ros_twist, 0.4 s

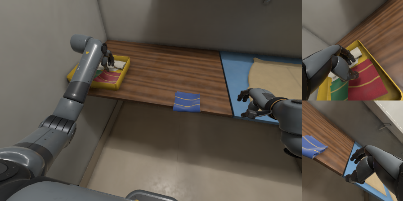R 514 -279 118, 25 0 -97, 97 0 25, 50, tips 17 13 124, 27 80 125, 6 80 125, -13 40 67. L 700 372 79, 4 -2 -100, -100 -1 -4, 33, tips 17 -22 124, 26 -72 125, 6 -72 124, -13 -40 66. Base. Head 11 50. Camera 125 15 547, 62 13 -77, 20 -98 0

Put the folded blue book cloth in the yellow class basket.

right_twist: {linear: {x: 0.000, y: 0.000, z: 0.000}, angular: {x: 0.00, y: 0.00, z: 0.00}}
right_gripper: {position: 0.050}
right_thumb: {thumb_x: 0.000, thumb_y: 0.000, thumb_z: 0.000}
right_index: {index_x: 0.000, index_y: 0.000, index_z: 0.000}
right_middle: {middle_x: 0.000, middle_y: 0.000, middle_z: 0.000}
right_ring: {ring_x: 0.000, ring_y: 0.000, ring_z: 0.000}
left_twist: {linear: {x: -0.049, y: -0.118, z: 0.080}, angular: {x: 0.01, y: -0.32, z: 0.00}}
left_gripper: {position: 0.044}
left_thumb: {thumb_x: 0.000, thumb_y: 0.012, thumb_z: 0.000}
left_index: {index_x: 0.001, index_y: -0.013, index_z: -0.001}
left_middle: {middle_x: 0.000, middle_y: -0.011, middle_z: 0.000}
left_ring: {ring_x: 0.000, ring_y: 0.000, ring_z: 0.000}
cmd_vel: {linear: {x: 0.000, y: 0.000}, angular: {z: 0.000}}
head: {pan: 0.00, tilt: 0.00}
